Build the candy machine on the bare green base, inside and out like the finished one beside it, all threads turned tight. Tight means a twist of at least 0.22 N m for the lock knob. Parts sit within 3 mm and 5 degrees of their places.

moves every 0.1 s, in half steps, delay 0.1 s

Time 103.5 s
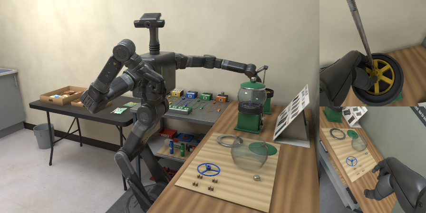C520 R491580496500600500600500501035t515512625i515581626m506544574r490541566l479539560e425588521 L693640716540590485465499406005t513467623i518438625m507455562r490457556l478458551e592585730

L502502500t509475490i504524490
hold
hold
hold
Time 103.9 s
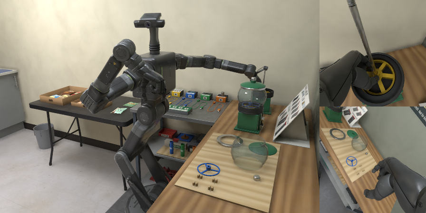C520 R491580497500600500600500501035t515512625i515581626m506544574r490541566l479539560e425588521 L692641717540590485466500406006t518468624i518439625m507455562r490457556l478458551e592586730

L508500499500512500500
L508500501500522500500
hold
L508500499500508498500
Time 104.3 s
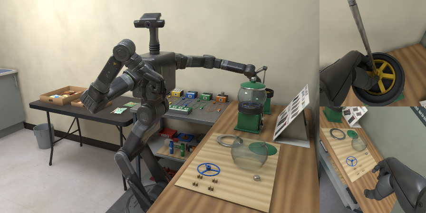C520 R491580496500600500600500501035t515512625i515581626m506544574r490541566l479539560e425588521 L692641717539591483459500409006t518468624i519439625m507455562r490457556l478458551e591585732

hold
hold
L504502500500500500500
hold
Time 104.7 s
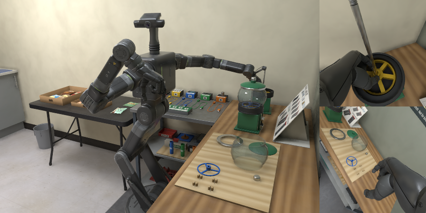C520 R491580497500600500600500501035t515512625i515581626m506544574r490541566l479539560e425588521 L692641717539590482456500410006t518468624i519439625m507455562r490457556l478458551e591585733

hold
hold
Lt504478492i501523490
L506500497t501491497i499509497
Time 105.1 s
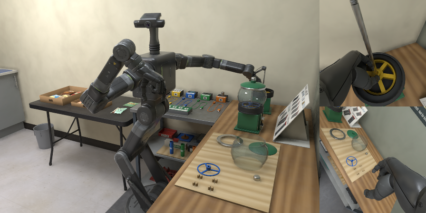C520 R491580497500600500600500501035t515512625i515581626m506544574r490541566l479539560e425588521 L692641717539590482456500410006t519468624i519439625m507455562r490457556l478458551e590585733

L508498497t499500500i499500500
L510498495498502500500t500501500i498499500
Lt501501500i500498500
Lt501502500i500498500
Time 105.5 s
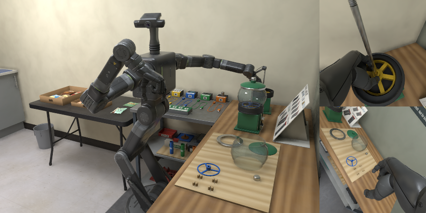C520 R491580497500600500600500501035t515512625i515581626m506544574r490541566l479539560e425588521 L692641717539590481456500410009t517470624i519437625m507455562r490457556l478458551e591585733

Lt501504500i500496500m500500501
Lt499511500i498490500m500501505r500501502l500501501
Lt498512500i497492500m500501506r500502506l501502505
Li497495500m500500506r500502504l500501504
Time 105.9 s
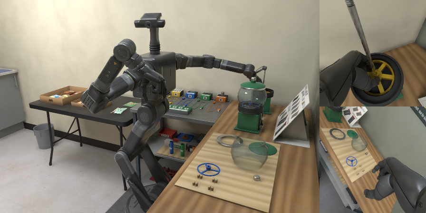C520 R492580497500600500600500500035t515512625i515581626m506544574r490541566l479539560e425588521 L693641716538590480456499410016t518474624i519432625m507455564r490457556l478458551e591585733

Lt497505500m500500506r500502506l500500504
Lt498500500i498499500m500500505r500501505l500501504
L500498502t499497500m500501504l501501504
L498494502t500496500i499502500r500500503
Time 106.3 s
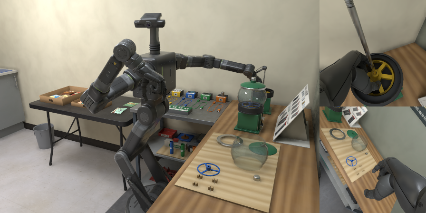C520 R492580496500600500600500500035t515512625i515581626m506544574r490541566l479539560e425588521 L693640716539590480456500410027t515483624i516427625m507456572r490460563l478460557e591585733

L496490504t501490499i501508499m500500499r500500499l501500500
L492480505t500499500i500499500m500500501r500500501l500500501
L486470505i500497500
L476452500500502500500l500500501
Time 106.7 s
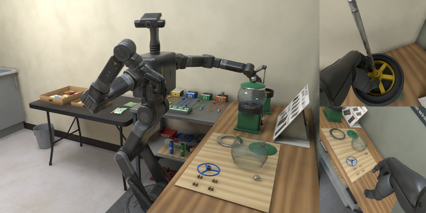C520 R492580497500600500600500501035t515512625i515581626m506544574r490541566l479539560e425588521 L692639717538590481456499410017t516476624i516431625m507457573r490460565l479461559e590585734

L467438493500504500500
L456424476500508500500
L446416459500512500500
L438416441500516500500
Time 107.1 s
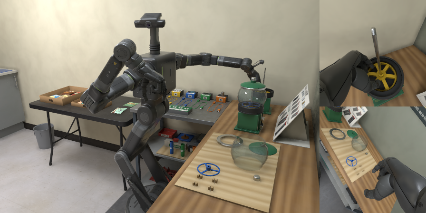C520 R492580497500600500600500501035t515512625i515581626m506544574r490541566l479539560e425588521 L686628715538590480454500411023t515479624i515426625m507457574r490460566l479461560e586581740

L437422431500518500500
L440428421500520502500
L442434417500522502500
L444438413500522502500e504484500
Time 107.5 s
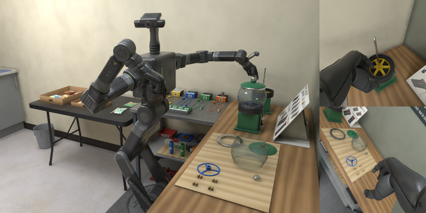C520 R492580497500600500600500501035t515512625i515581626m506544574r490541566l479539560e425588521 L674612703536590476444500417023t515479624i515426625m507457574r490460566l479461560e582578744

L444442411500522500500e509484493
L443446409500522500500e513486485
L443448407498524500500e518490480
L445448407498524500500e522484474
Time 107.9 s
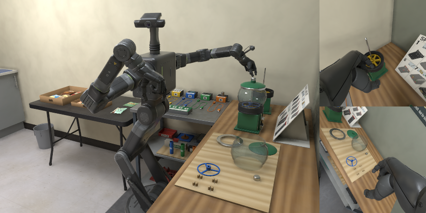C520 R492580497500600500600500501035t515512625i515581626m506544574r490541566l479539560e425588521 L662600686532590471432501427023t515479624i515426625m507457574r490460566l479461560e583575743

L445448407500524500500
L445448409500522502500
L445448407500522502500
L445448405498522500500
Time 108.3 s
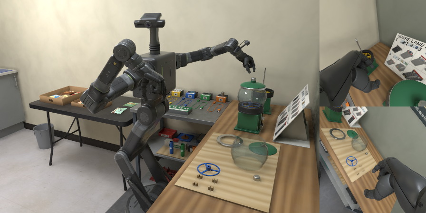C520 R492580496500600500600500501035t515512625i515581626m506544574r490541566l479539560e425588521 L650590667527590466422501438023t515479624i515426625m507457574r490460566l479461560e588572737

L445452407498522500500
L443458405500524500500e531470445
L441466403500524500500
L441480401500524500500
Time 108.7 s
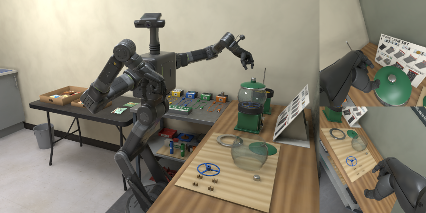C520 R492580496500600500600500501035t515512625i515581626m506544574r490541566l479539560e425588521 L638581649522590462413500450023t515479624i515426625m507457574r490460566l479461560e595568727

L440494399498526502500
L441512401498526500500
L443528403498524500500
L445548409500522500500e520506436
